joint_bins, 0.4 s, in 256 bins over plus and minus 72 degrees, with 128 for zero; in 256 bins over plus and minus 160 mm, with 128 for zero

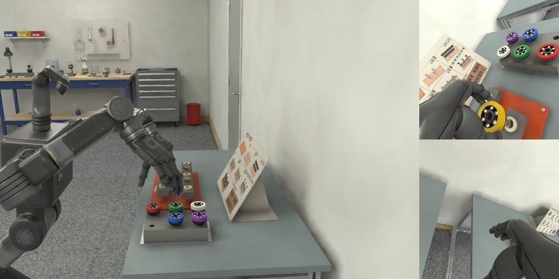R joints 134 71 -97 101 -103 96 -128, 474 -431 321, 0 0 -100, 88 -47 0, 96, tips 15 -12 123, 21 106 124, 4 106 125, -13 107 122, -28 104 102. L joints 112 60 -96 123 81 -60 33, 449 168 170, 1 0 -100, -83 56 0, 48, tips 14 -15 124, 24 -78 125, 6 -78 125, -10 -43 56, -22 -41 51. Torso joints 226. Base. Camera 535 -1391 706, 7 96 -26, 100 -8 -1

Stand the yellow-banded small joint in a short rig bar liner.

128 128 128 128 128 128 128 255 128 128 128 128 128 128 128 128 128 128 128 128 128 128 128 126 128 127 129 125 130 129 89 128 128 128 128 128 128 128 128 128 128 128 128 128 128 128 128 128 128 128
